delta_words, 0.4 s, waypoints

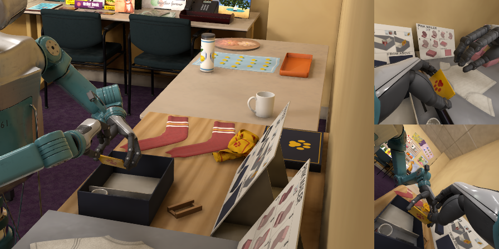R -210 620 1351, 27 76 59, 32 -65 69, 24, tips 15 28 124, 21 66 125, 4 66 125. L -185 682 1404, -32 64 -70, -91 0 42, 81, tips 15 0 124, 21 -95 126, 4 -96 125. Base. Camera 865, 1 38 93, 100 -2 0

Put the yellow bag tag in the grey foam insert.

R right 16 down 43 away 33 tipaway 0 open 1t500499500i500499500m500500500 L close 15t501490501i500509501m500502500 B500500500
